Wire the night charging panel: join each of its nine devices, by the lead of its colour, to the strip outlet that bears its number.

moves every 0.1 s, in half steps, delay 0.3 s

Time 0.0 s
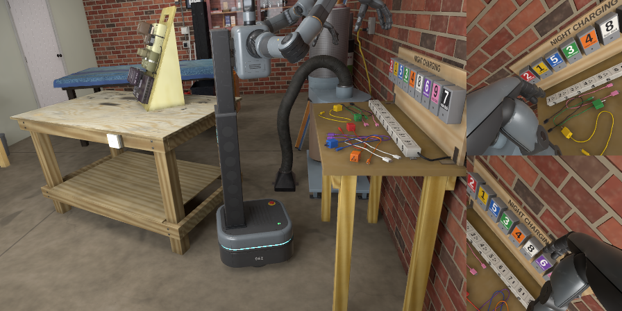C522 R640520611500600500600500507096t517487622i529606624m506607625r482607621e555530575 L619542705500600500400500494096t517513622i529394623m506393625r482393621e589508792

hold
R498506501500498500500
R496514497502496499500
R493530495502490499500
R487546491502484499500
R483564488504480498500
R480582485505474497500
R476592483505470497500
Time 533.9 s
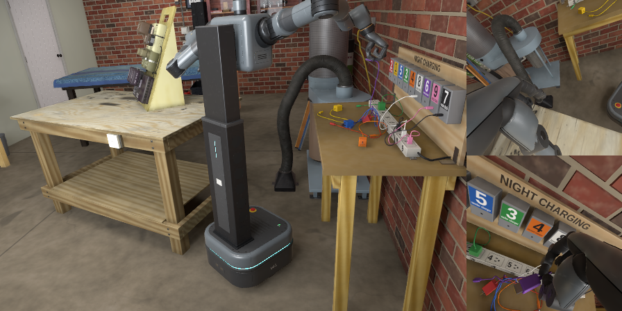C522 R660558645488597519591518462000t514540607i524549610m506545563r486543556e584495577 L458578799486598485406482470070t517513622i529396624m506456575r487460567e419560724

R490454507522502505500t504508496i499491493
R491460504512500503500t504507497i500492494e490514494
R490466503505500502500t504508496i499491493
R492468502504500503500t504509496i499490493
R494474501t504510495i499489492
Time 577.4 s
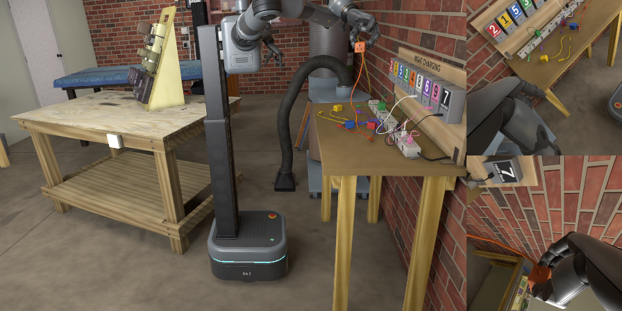C522 R608528548463564433586497450025t517526624i525568625m506567625r486543557e528491544 L563578791480598499413482545070t517513622i529396624m506456575r487460567e482560765

R500490496
hold
hold
hold
hold
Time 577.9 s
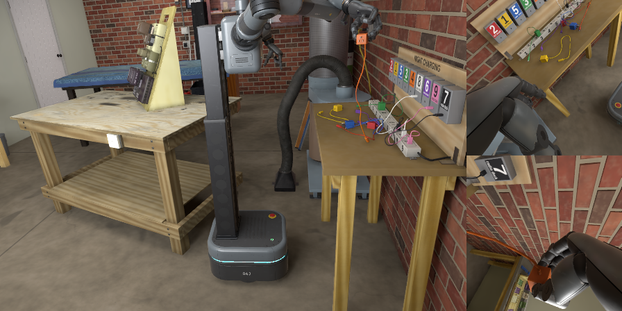C522 R608522545463564433586498450025t517526624i525568625m506567625r486543557e526490544 L563578791480598499413482545070t517513622i529396624m506456575r487460567e482560765

hold
B500500506
B500500520
L498500501 B500500537
R502498504 B500500552
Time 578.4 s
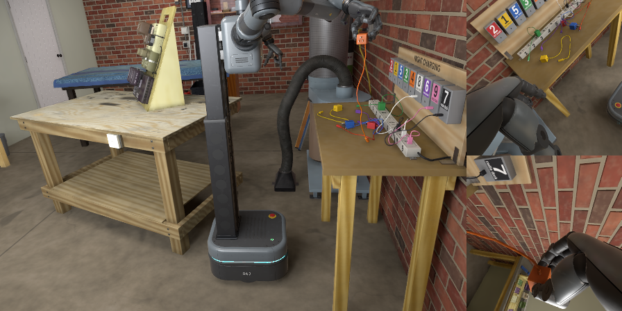C522 R609522546463564433587497450025t517526624i525568625m506567625r486543557e527490544 L562578792480598499413482545070t517513622i529396624m506456575r487460567e482560765

R501498506 L497502504 B500500562
R501498506 B500500568
B500500571
B500500569
B500500563
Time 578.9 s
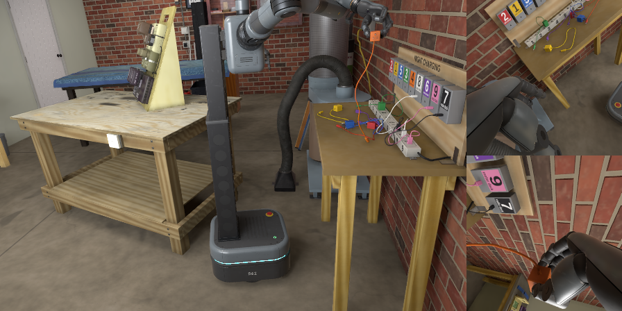C522 R628522566475564428594498465025t517526624i525568625m506567625r486543557e544490549 L541578800480598496406482530070t517513622i529396624m506456575r487460567e468560761

B500500553
B500500540
B500500525
R500500496 L502498499
R499500494 L504498498
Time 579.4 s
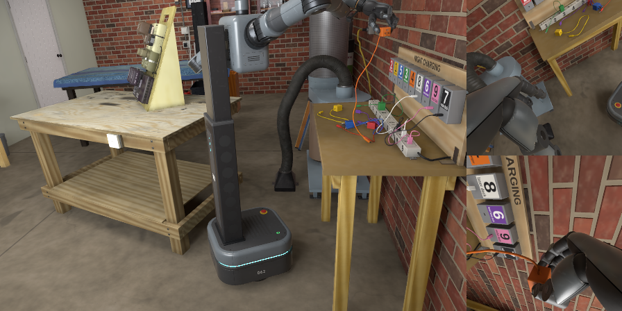C522 R649522600493564423599497489025t517526624i525568625m506567625r486543557e575490565 L507578806482598491402483506070t517513622i529396624m506456575r487460567e444560749

hold
hold
hold
hold
hold
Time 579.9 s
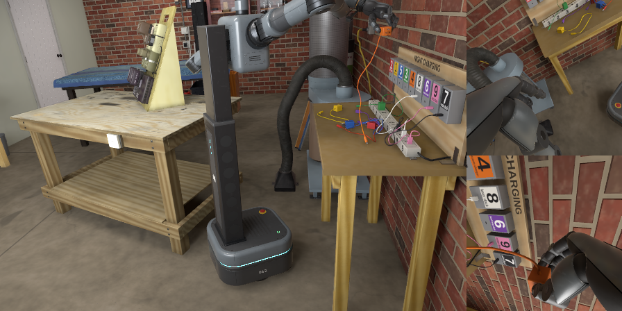C522 R650522601494564423600497490025t517526624i525568625m506567625r486543557e576490566 L506578806482598491402482505070t517513622i529396624m506456575r487460567e443560748

R501498511502496499500
R502498523505492497500
R507496546510486493500
R508494567513480489500
R510492590516474488500
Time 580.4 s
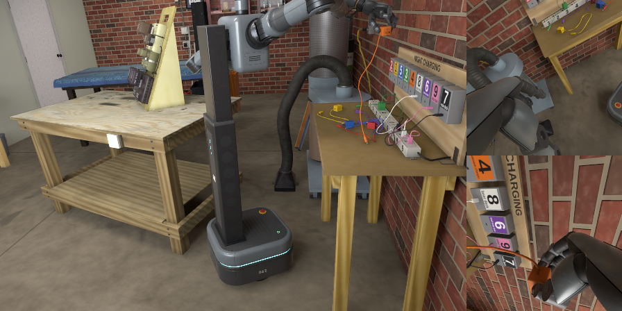C522 R650522604497565424600497493025t517526624i525568625m506567625r486543557e576490566 L506578806482598491402482505070t517513622i529396624m506456575r487460567e443560748

R514492607521470488500
R515492617523468487500
R516492621524468486500e533492531
R518492620528470489500t503532488m500484493e531492532
R518492620531470490500e531496532
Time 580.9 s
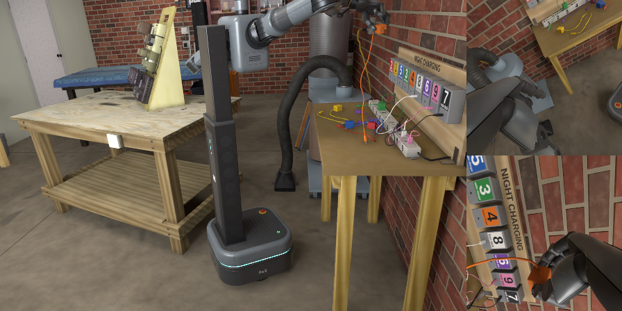C522 R654520629522576438598485516025t517526624i525568625m506567625r486543557e583489571 L506578806482598491402482505070t517513622i529396624m506456575r487460567e443560748

R518492620533470491500
R518492620537472493500
R520494619539474497500
R522492618539474499500e532510538
R523494616540476501500e531512541
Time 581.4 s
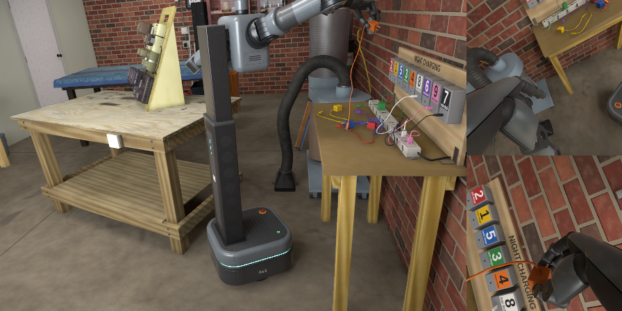C522 R659519660540585467589471534025t517526623i525567625m506567625r486543557e590488579 L506578806482598491402482505070t517513622i529396624m506456575r487460567e443559748

R522494614541478502500e532518542
R520500610541482507500e533524546
R522508605540484509500e534530548
R523514598538486510500e532536547
R522520587534488510500e527536547
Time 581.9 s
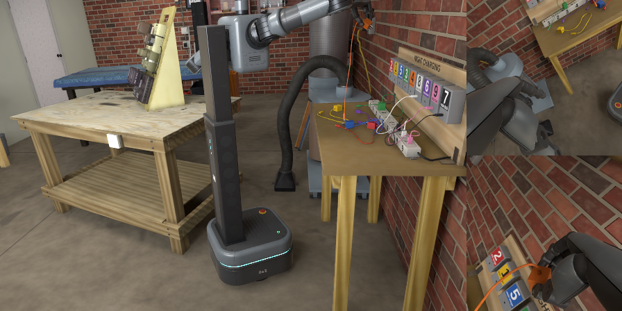C522 R665518697541591512582458539025t517526623i525567625m506567625r486543557e601493593 L506578806482598491402482505070t517513622i529396624m506456575r487460567e443560748

R519532566530492512500
R518542542528496516500
R520558510523500516500
R522570481519504517500
R521582452518508518500
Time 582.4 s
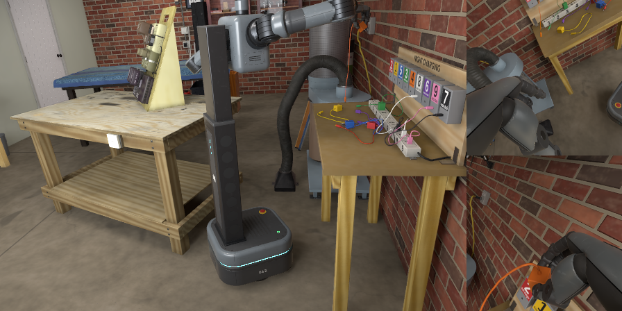C522 R669523718529587540583457535025t517526623i525567625m506567625r486543557e607500602 L506578806482598491402482505070t517513622i529396624m506456575r487460567e443560748

R522590431515510517500e484542448
R521600423513510518500
R520604426514512520500
R520608430514514520500
R521608432514514520500
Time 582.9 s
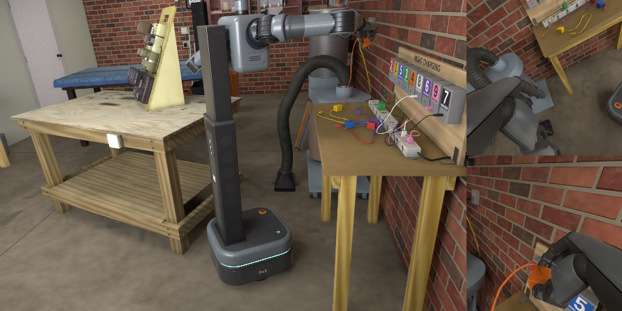C522 R675547707517583553592467522025t517526623i525567625m506567625r486543557e605516593 L506578806482598491402482505070t517513622i529396624m506456575r487460567e443560748

R520608435516516519500e476556474
R520606435515518517500e477554480
R518602436512518516500
R516594437507518514500
R513586440503518512500
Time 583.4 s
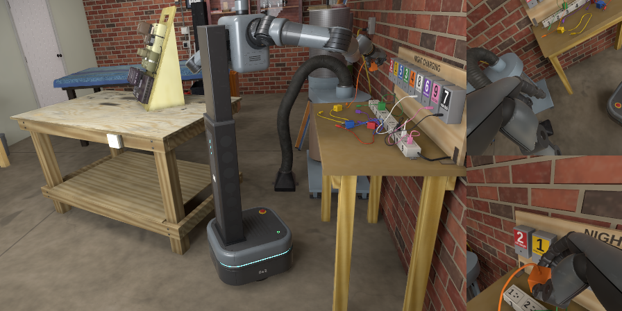C522 R681576689511577563598483504025t517526623i525567625m506567625r486543557e599531585 L506578806482598491402482505070t517513622i529396624m506456575r487460567e443560748

R513578440503518510500
R511570439500516509500
R510560438497514508500
R508550438496512506500
R508540443498508505500e490504489
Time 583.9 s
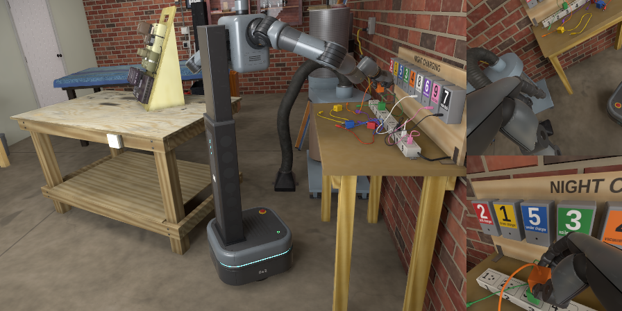C522 R684597674512575564599494489025t517526623i525567625m506567625r486543557e594541583 L506578806482598491402482505070t517513622i529396624m506456575r487460567e443560748

R505530451499506503500e492498488
R503520461499504503500e493500490
R501514475e496502495
R501506484500502500500e496500495
R500502491
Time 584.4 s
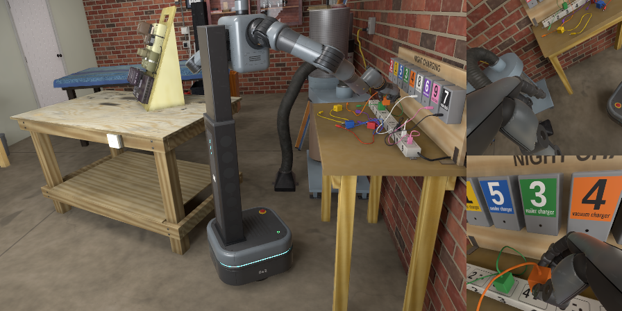C522 R687609659514577562598498480025t517526623i525567625m506567625r486543557e590545580 L506578806482598491402482505070t517513622i529396624m506456575r487460567e443560748

hold
hold
R502502508
R504506518
R507512528503500501500
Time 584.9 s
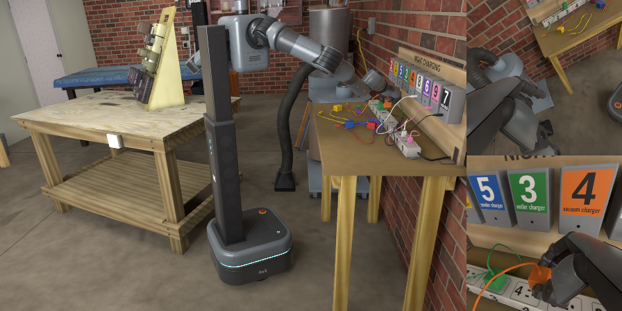C522 R687611655514577562598499479025t517526623i525567625m506567625r486543557e589545578 L506578806482598491402482505070t517513622i529396624m506456575r487460567e443560748

R507514532
R505516524503500501500
R503518516
R500518509
R499514503
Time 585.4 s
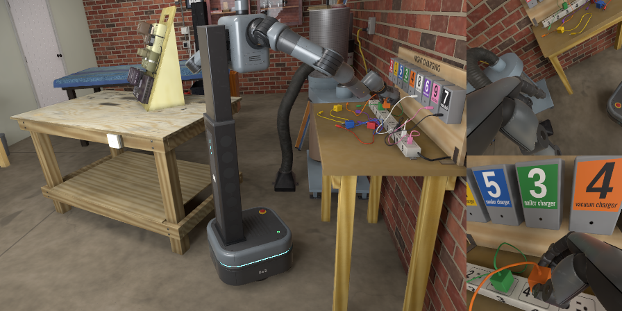C522 R688613661514577563598499480025t517526623i525567625m506567625r486543557e590548583 L506578806482598491402482505070t517513622i529396624m506456575r487460567e443560748

R500512500
R500510500
R500508500
R500506500
hold
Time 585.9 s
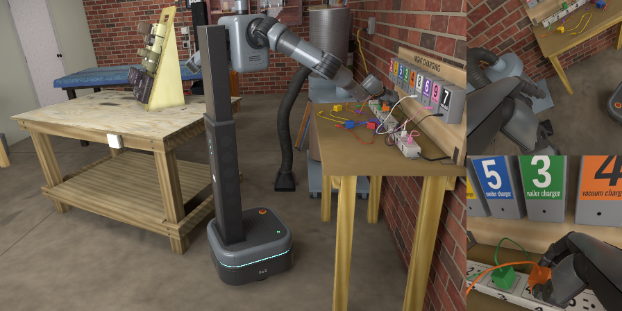C522 R689617663514576563598500479025t517526623i525567625m506567625r486543557e590552586 L506578806482598491402482505070t517513622i529396624m506456575r487460567e443560748

Rt505532488
hold
R500502500
Rt505533487i499482494m500483493
R498504501t505535486i499481494
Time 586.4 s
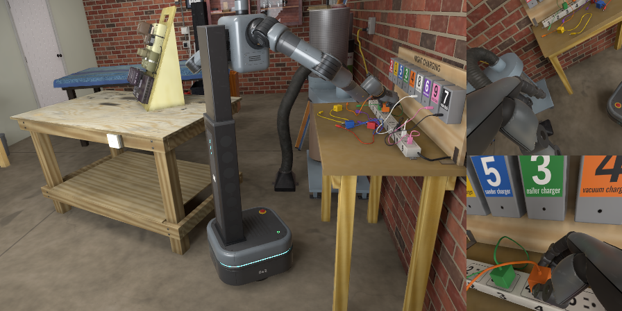C522 R688618663514576563598500479025t517526623i525567625m506567624r486543557e590553587 L506578806482598491402482505070t517513622i529396624m506456575r487460567e443560748

R498508501
R498514501m500482493
R498518501
R498520501
R498526501
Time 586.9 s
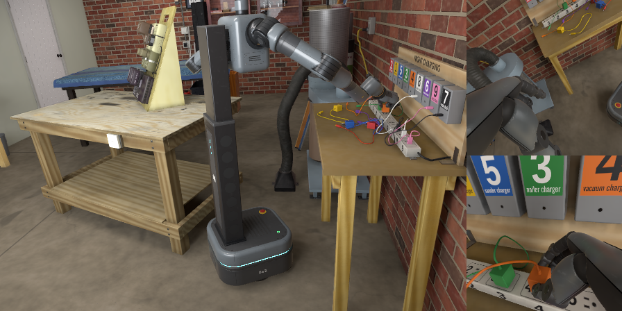C522 R689619663514576563598499479025t517526623i525567625m506567624r486543557e590553587 L506578806482598491402482505070t517513622i529396624m506456575r487460567e443560748

R499528503
R496530502
R496532502
R497534504499500503500t503535486
hold
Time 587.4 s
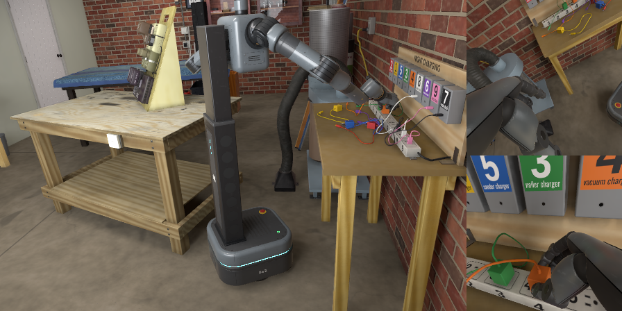C522 R689621663514576564598499480025t518526623i525568625m506567624r486543557e589555588 L505578806482598491402483505070t517513622i529396624m506456575r487460567e443560748

hold
hold
hold
hold
hold
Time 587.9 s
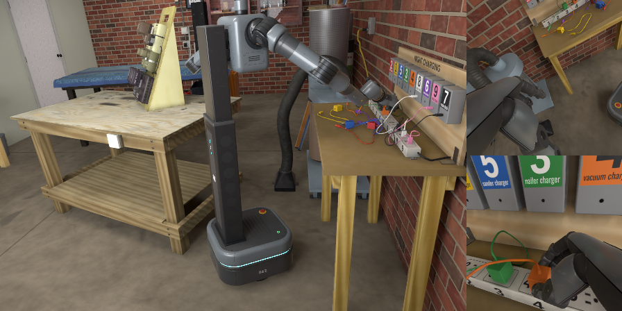C522 R688623663514576564598498480025t518526623i525568625m506568625r486543557e589557589 L505578806482598491402483505070t517513622i529396624m506456575r487460567e443560748

R499520503
R499516503
R499508503
R501502502
R501498502
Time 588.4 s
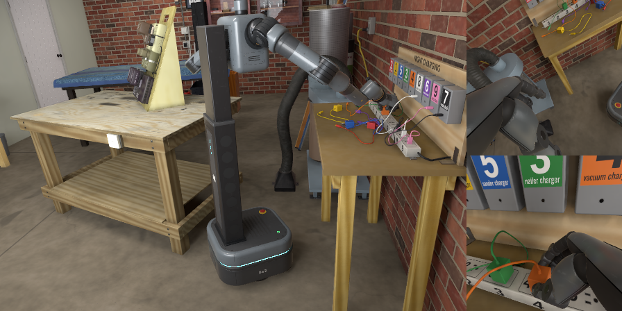C522 R688623663514576564598499480025t518526623i525568625m506568625r486543557e589557589 L505578806482598491402483505070t517513622i529396624m506456575r487460567e443560748

R501496502
R501496502
hold
R502496499 L500500500
hold
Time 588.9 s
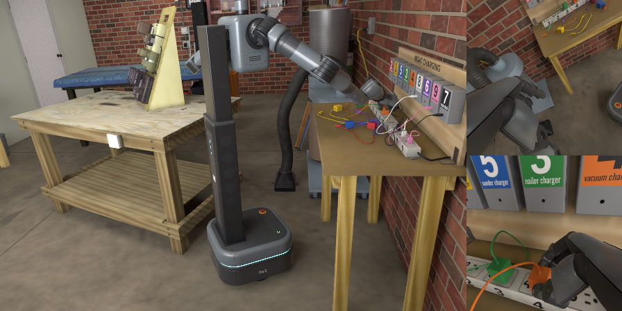C522 R689622663514576563598500480025t517526623i525568625m506568625r486543557e589556588 L506578806482598491402482505070t517513622i529396624m506456575r487460567e443560748

Rt503527491i499485496m500486495
Rt501510498i500495499m500495499
Rt500499500i500501500m500501500
R501496502t500499500i500502500
Rt500499500i500502500m500502500
R498500501t501499500i500503500m500503500
Rt501496500i501505500m500506500r500499502
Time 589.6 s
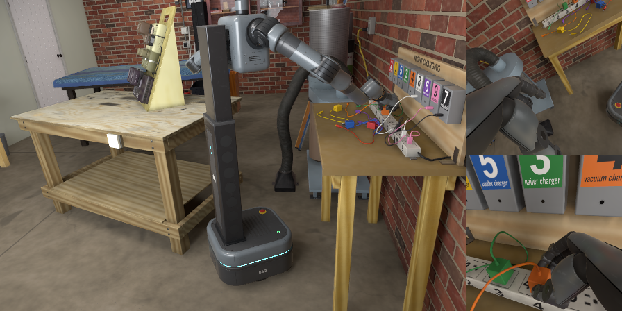C522 R689622663514576563598500480030t516523624i525569625m506569625r486543557e589555588 L506577806482598491402482505070t517513622i529396624m506456575r487460567e443560748

Rt501490499i501509499m500509499r500499505
Rt500493500i501507500r500497506
Rm500504500r500498506
Ri500501500r500499505
Rt500501500
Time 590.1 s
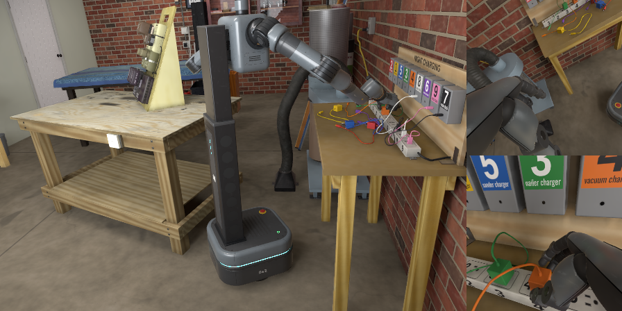C522 R689622663514576563598499480043t517517624i526576625m506576625r487542560e589555588 L506578806482598491402482505070t517513622i529396624m506456575r487460567e443560748

Rr500500502
hold
Rr500500501
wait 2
R499494498
R499488494
R498480487
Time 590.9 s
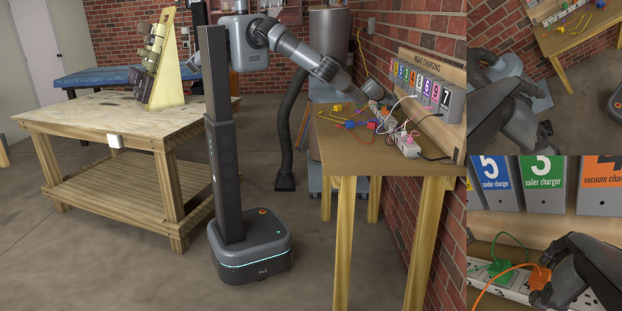C522 R689622663514576563598500480047t517515624i526578624m506579625r487540567e589555588 L506578806482598491402482505070t517513622i529396624m506456575r487460567e443560748

R496474482
R495468480
R495470480
R498476486e503474483
R500486491e504480489
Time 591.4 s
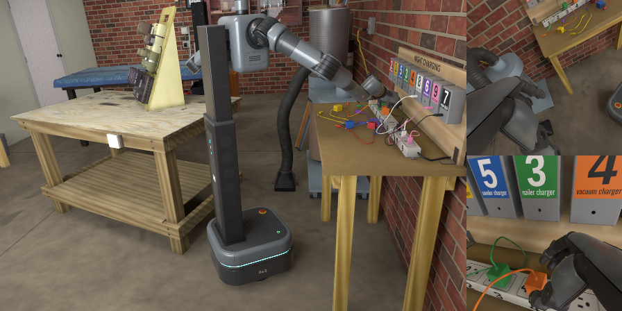C522 R688617660514576563598499480047t517515624i526578624m506579625r487540567e589552585 L506578806482598491402482505070t517513622i529396624m506456575r487460567e443560748

R500494496
hold
R500498500
hold
hold
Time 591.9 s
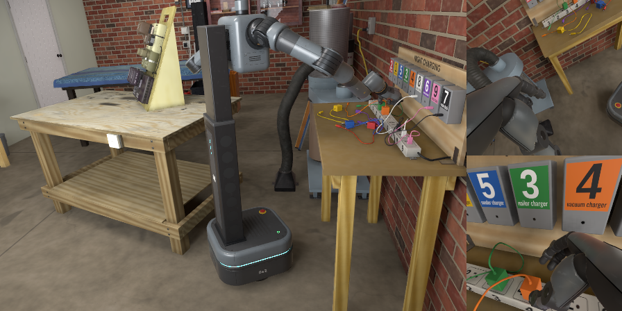C522 R687612657514576563598500480047t517515624i526578624m506579625r487540567e589547580 L506578806482598491402482505070t517513622i529396624m506456575r487460567e443560748

hold
R496498502
R490494503
R481488502
R473482504
R464478508
R458472509
R453470509
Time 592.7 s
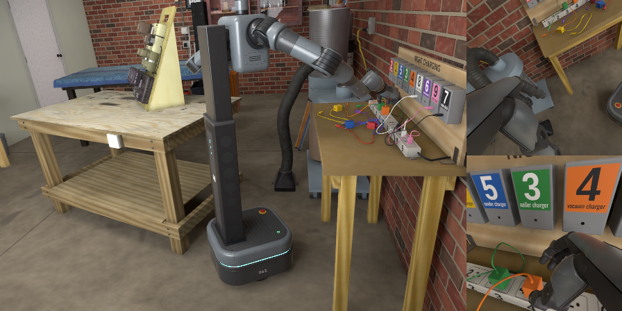C522 R685611658514576563598499480047t517515624i526578624m506579625r487540567e588546579 L506578806482598491402482505070t517513622i529396624m506456575r487460567e443560748

R456470510
R461476508
R470480506
R480488505
R488492503
